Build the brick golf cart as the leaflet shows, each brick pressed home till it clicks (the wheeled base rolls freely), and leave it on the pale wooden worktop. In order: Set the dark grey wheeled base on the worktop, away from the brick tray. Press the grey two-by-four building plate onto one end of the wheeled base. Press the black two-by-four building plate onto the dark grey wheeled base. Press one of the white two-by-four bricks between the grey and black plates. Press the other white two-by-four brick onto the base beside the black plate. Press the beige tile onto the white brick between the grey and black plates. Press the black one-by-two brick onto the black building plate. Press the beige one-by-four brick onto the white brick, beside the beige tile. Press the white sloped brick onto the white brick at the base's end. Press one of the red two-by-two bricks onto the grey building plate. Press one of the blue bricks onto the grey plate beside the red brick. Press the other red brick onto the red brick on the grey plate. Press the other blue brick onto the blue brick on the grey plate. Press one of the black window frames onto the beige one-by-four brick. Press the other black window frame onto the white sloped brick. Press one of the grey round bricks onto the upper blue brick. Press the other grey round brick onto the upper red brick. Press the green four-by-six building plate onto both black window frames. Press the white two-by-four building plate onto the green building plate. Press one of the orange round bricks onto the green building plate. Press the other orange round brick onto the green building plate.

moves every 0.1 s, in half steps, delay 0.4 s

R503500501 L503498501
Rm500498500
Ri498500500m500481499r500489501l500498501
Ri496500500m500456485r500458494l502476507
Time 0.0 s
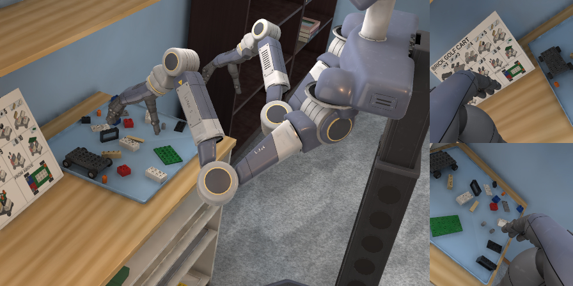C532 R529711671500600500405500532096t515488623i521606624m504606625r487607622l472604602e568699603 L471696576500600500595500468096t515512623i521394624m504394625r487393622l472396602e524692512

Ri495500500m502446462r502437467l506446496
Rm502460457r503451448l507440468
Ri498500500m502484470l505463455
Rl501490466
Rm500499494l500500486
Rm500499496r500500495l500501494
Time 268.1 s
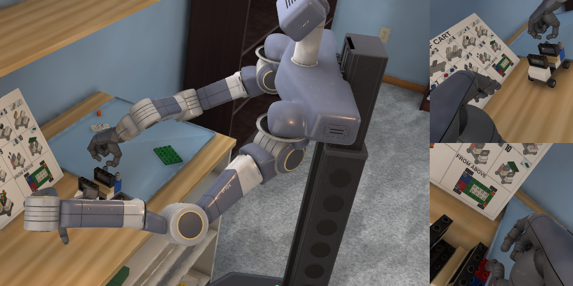C532 R447747600497600501411497546008t518530608i518563608m507543575r490540566l479539560e503722655 L433732517513594533545524414096t515512623i521394624m504394625r487393622l472396602e507708495

hold
hold
hold
R505488508500496500500t499492500i499508500
R514482517500492500500t498484502i498516502
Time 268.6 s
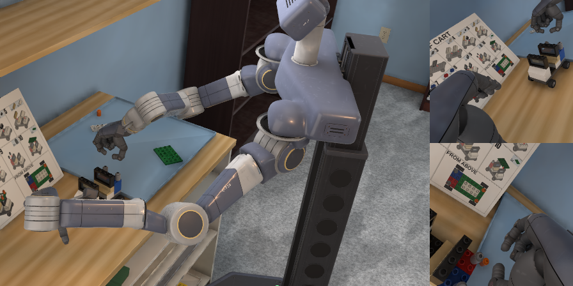C532 R450745605497600501411497546009t518529607i518564608m507543575r490540566l479539560e504723659 L433732517513594533545524414096t515512623i521394624m504394625r487393622l472396602e507708495

R527496535500484500500i498514502
R540516550500474500500
R547524560500468500500e561538582
R552528564499466498500e574536583
R553528563499464498500e589536578
R552528561500464500500e598534570
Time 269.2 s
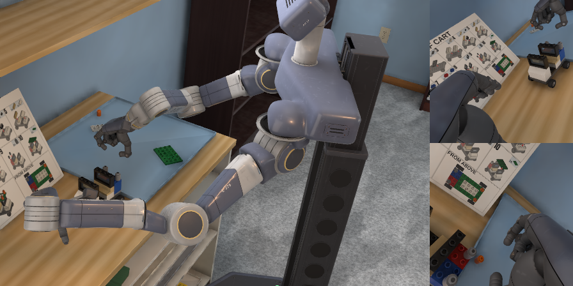C532 R453743608498600501408497540030t516516608i516578610m507543575r490540566l479539560e506724664 L433732517513594533545524414096t515512623i521394624m504394625r487393622l472396602e507708495

R552528564500466500500e607528561
R550528565499466498500e614522554
R550528565499466498500e619512546
R553528566502466499500e618498542
R553528566502466499500e616484539
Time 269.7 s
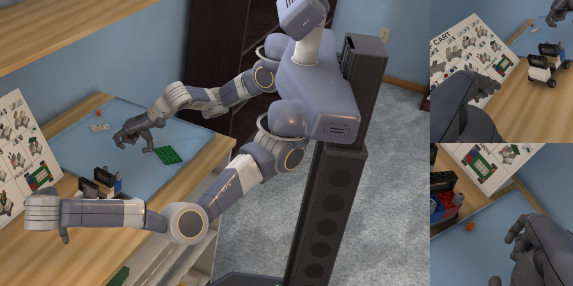C532 R466750624498600500401498511033t516514609i516580610m507543575r490540566l479539560e529734686 L433732517513594533545524414096t515512623i521394624m504394625r487393622l472396602e507708495

R550528565500466500500e611472537
R549528564500468500500
R546526559502472499500
R534518545501478497500
R521512529499484498500
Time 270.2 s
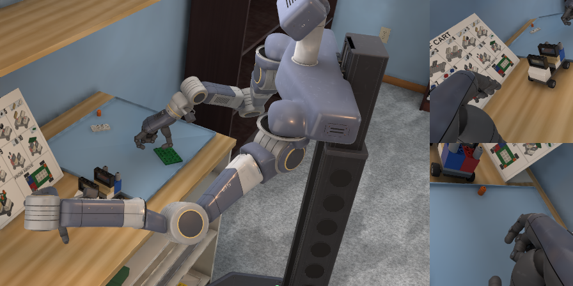C532 R481759642498600500403498474033t516514609i516580610m507543575r490540566l479539560e562736698 L433732517513594533545524414096t515512623i521394624m504394625r487393622l472396602e507708495

R512506514500492500500
hold
hold
R501500502
R501502502
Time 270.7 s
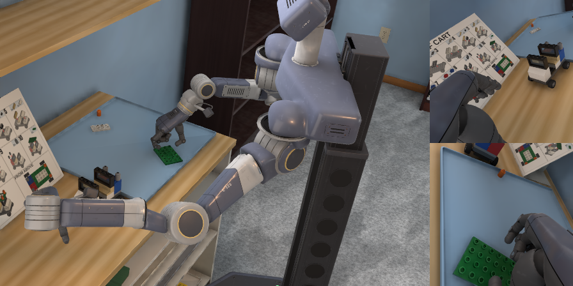C532 R491765656499600499412498452033t516514609i516580610m507543575r490540566l479539560e583727705 L433732517513594533545524414096t515512623i521394624m504394625r487393622l472396602e506708495

R501514502
R501528502
R501534502500498500500
R502532499e499494503
R502518499e496490508
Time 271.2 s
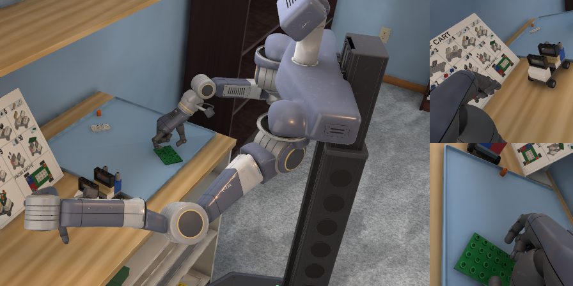C532 R492766656499600499413498451033t516514609i516580610m507543575r490540566l479539560e583727705 L433732517513594533545524414096t515512623i521394624m504394625r487393622l472396602e506708495

R503506501e496496505
Rt500500501
hold
Rt501504499i501495498
Rt501505498i501494498
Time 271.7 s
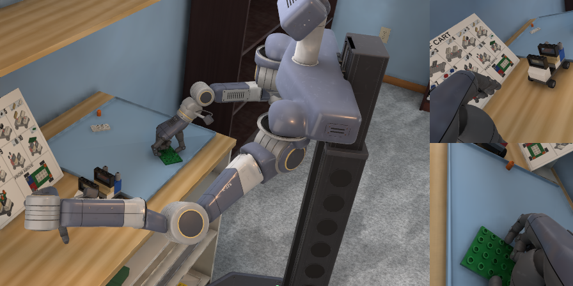C532 R492772656499600499413498450033t516514608i516580610m507543575r490540566l479539560e584726704 L433732517513594533545524414096t515512623i521394624m504394625r487393622l472396602e507708495

hold
Rt500501500i500499500
Rt500505500i500494499m500500497r500500498l500500498
Rt501509499i501491498r500500497
Rt501510499i501490498m500500497r500500497l501500497
Rm500500497r500500497
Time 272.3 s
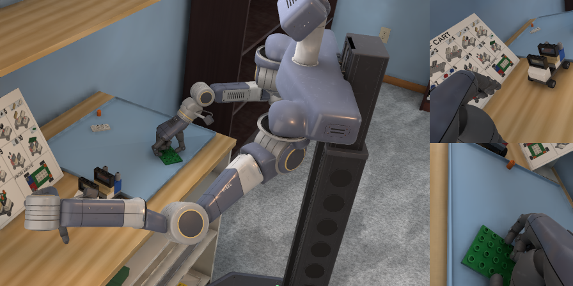C532 R492773656499600499413499450030t516516607i516579608m507543575r490540566l479539560e584726705 L433732517513594533545524414096t515512623i521394624m504394625r487393622l472396602e506708495

Rm500500497r500500497l501501498
Rm500500497r500500497l500500498
hold
R500502500m500500497r500500497l500500498
R501496502
R501486502500500500500m500500497r500501498l500501498
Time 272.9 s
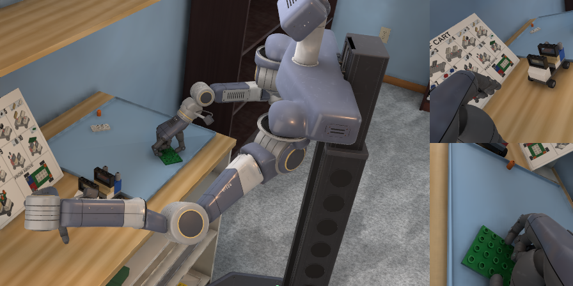C532 R492772656499600499413499450030t515516607i516578608m507544569r490540562l479540556e584726705 L433732517513594533545524414096t515512623i521394624m504394625r487393622l472396602e506708495

R502474499
R500464493500502500500m500501498r500501498l500501498
R486452475500510500500
R473446455500518500500
R461456437500526500500m500501499r499502499l500501499
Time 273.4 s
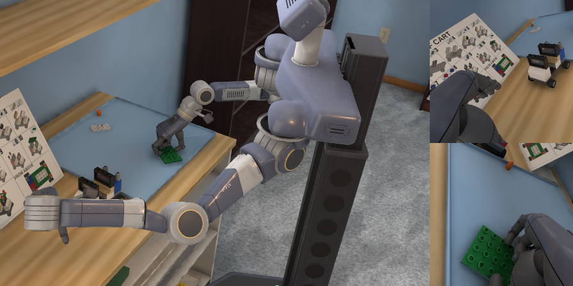C532 R492771656499600499413499450029t516516608i516578609m507544565r490540558l479540553e584726705 L433732517513594533545524414096t515512623i521394624m504394625r487393622l472396602e506708495

R455466427500532500500
R451468422501532502500
R451470422501532502500
R453472421500534500500
R454470418498534501500e369488435
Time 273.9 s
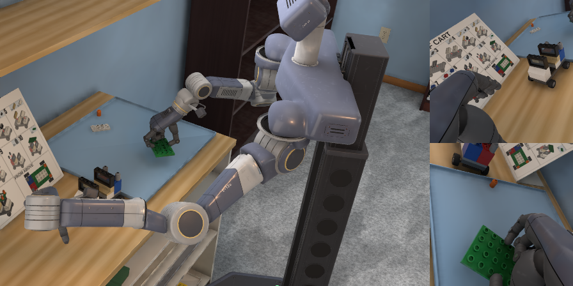C532 R485759645499600500407499464030t516516608i516578609m507545563r490542556l478542551e569730705 L433732517513594533545524414096t515512623i521394624m504394625r487393622l472396602e506708495

R454470418499532503500e376474431
R452470419501532502500e385470420
R452470419500532500500e398466409
R454468418498530501500e413460407
R454468418499530503500e426458402
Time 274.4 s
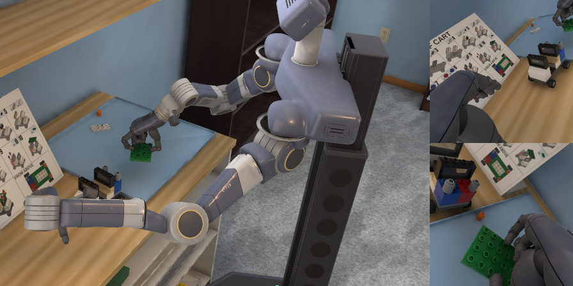C532 R472751626499600500400499493030t516516608i516578609m507545563r490543556l478542550e533733690 L433732517513594533545524414096t515512623i521394624m504394625r487393622l472396602e507708495

R453470421499532503500e439454399
R453470421498532501500
R454472423498532501500
R458492429500528500500
R466512441501524502500
